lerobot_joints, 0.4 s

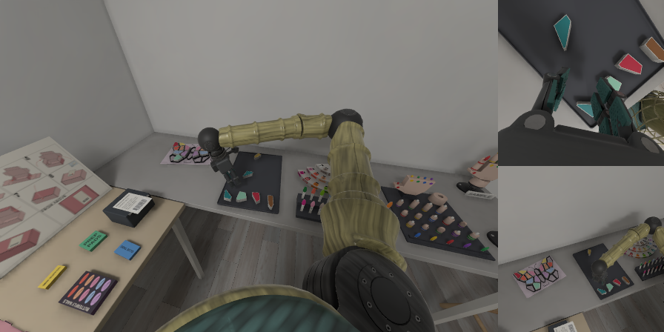R joints 103 62 76 122 -91 -103 -15, 598 -342 870, -8 -30 -95, -96 28 -1, 50. Torso joints 529. Base. Head -39 39. Camera 118 -54 1389, 61 -49 -62, -62 -78 0
{"j1.pos": 103.1, "j2.pos": 62.0, "j3.pos": 76.2, "j4.pos": 122.1, "j5.pos": -91.0, "j6.pos": -102.5, "j7.pos": -14.9, "grip.pos": 45, "t1.pos": 528.9, "forward.pos": 0.0, "left.pos": 0.0, "turn_left.pos": 0.0, "pan.pos": -38.5, "tilt.pos": 38.6}

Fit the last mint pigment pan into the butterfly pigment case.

{"j1.pos": 102.8, "j2.pos": 69.5, "j3.pos": 75.9, "j4.pos": 134.9, "j5.pos": -101.0, "j6.pos": -98.2, "j7.pos": -45.3, "grip.pos": 45, "t1.pos": 535.3, "forward.pos": -0.1, "left.pos": 0.0, "turn_left.pos": 0.0, "pan.pos": -38.4, "tilt.pos": 38.6}
